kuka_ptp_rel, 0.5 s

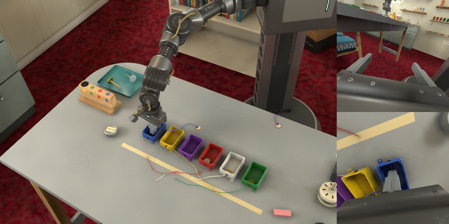R joints 98 58 -123 45 -72 18 -59, 503 -703 870, 2 -6 -100, -66 -75 3, 0. L joints 52 38 -99 69 -8 60 -142, 474 137 744, -14 -98 -13, -99 14 -3, 110. Torso joints 698. Camera 1514 -609 2062, -68 -2 -73, 7 99 -8

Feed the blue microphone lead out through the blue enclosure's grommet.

R: PTP_REL {A1 -0.32, A2 -0.30, A3 0.40, A4 -1.00, A5 1.98, A6 -1.13, A7 0.58}
